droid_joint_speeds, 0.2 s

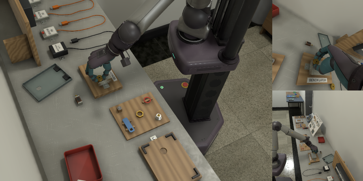R joints -52 18 -23 111 -29 23 55, 490 217 59, -1 1 -100, 100 0 -1, 16, tips 11 32 124, 24 62 124, 7 63 125, -11 43 56, -22 42 51. Torso joints 591. Base. Camera 526 983 1013, -14 -58 -80, -99 16 6

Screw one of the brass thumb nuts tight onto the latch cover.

[-0.57, 0.47, -0.41, -0.52, 0.17, 1.24, 1.62, 0.99, 0.006, 0.002, -0.001, 0.000, 0.000, 0.000, -0.001, -0.006, -0.004, 0.000, 0.000, 0.000, 0.000, 0.000, 0.000, 0.000, 0.000, 0.000, 0.00]
